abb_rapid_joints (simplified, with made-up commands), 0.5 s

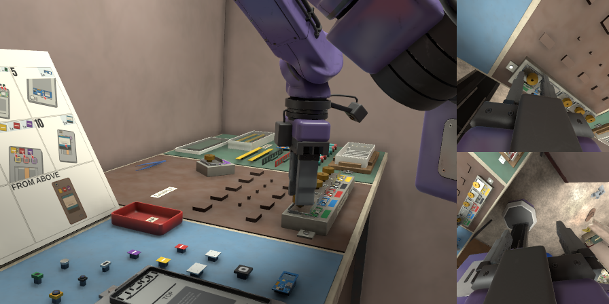R joints 151 68 69 122 1 -139 110, 338 -257 308, 0 0 -100, 0 -100 0, 94. L joints 143 41 36 141 -56 -64 157, 326 162 52, 0 0 -100, 90 -43 0, 36. Torso joints 687. Base. Camera -158 587 252, 84 -50 -21, -50 -86 3
T_ROB_R: MoveAbsJ [150.6,67.6,69.2,121.8,1.5,-139.1,109.6], v10, fine, tool0;
T_ROB_R: g_MoveTo 94.0;
T_ROB_L: MoveAbsJ [142.8,41.2,35.9,140.7,-56.0,-63.7,157.4], v10, fine, tool0;
T_ROB_L: g_MoveTo 36.2;
Set_torso [686.9];
Set_base [0.0,0.0,0.0];

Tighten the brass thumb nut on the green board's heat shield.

T_ROB_L: MoveAbsJ [142.2,41.8,36.3,140.5,-56.0,-64.6,154.6], v10, fine, tool0;
T_ROB_L: g_MoveTo 12.2;
Set_base [0.2,0.0,0.0];
